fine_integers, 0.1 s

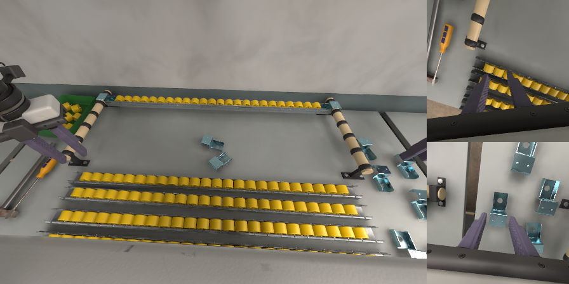R 455 -640 56, 0 -1 -100, -2 100 -1, 50. L 359 398 138, 1 0 -100, 49 -87 0, 40. Base. Head 3 54. Camera 143 4 525, 58 3 -81, 5 -100 0
45475,-64001,5561,-337,31393,-113,4990,35946,39815,13771,30370,7983,110,3992,0,0,0,497,9487

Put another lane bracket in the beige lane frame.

45575,-63996,5261,-335,31390,-110,4990,35946,39794,13789,30370,7983,110,3992,-7,0,0,515,9486
